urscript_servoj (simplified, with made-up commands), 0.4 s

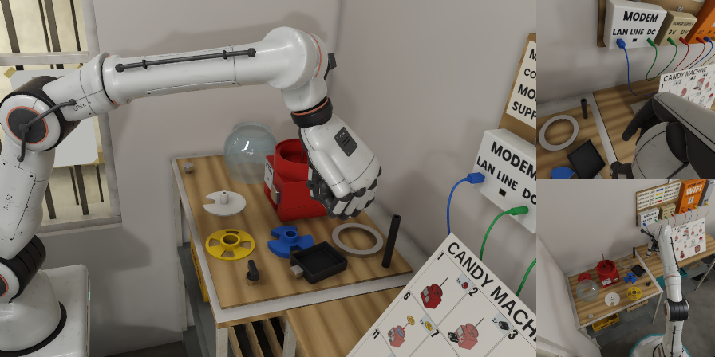R joints 21 17 63 -26 90 7, 665 -182 232, 1 36 -93, 65 -71 -27, 25, tips 21 34 176, 22 99 178, 9 62 105, -14 57 94, -30 55 84. Torso joints 315. Base. Camera 312 -829 701, 28 81 -51, 95 -30 5
servoj([0.3642, 0.2892, 1.0946, -0.4608, 1.5768, 0.1156])
rq_move(209)
set_thumb([0.021, 0.034, 0.176])
set_index([0.022, 0.099, 0.178])
set_middle([0.009, 0.062, 0.105])
set_ring([-0.014, 0.057, 0.094])
set_little([-0.030, 0.055, 0.084])
set_torso([0.315])
set_base([0.000, 0.000, 0.0000])

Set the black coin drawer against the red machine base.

servoj([0.4147, 0.2763, 1.1812, -0.2590, 1.4641, -0.2104])
rq_move(210)
set_index([0.021, 0.098, 0.178])
set_middle([0.009, 0.062, 0.106])
set_base([0.000, 0.000, 0.0002])
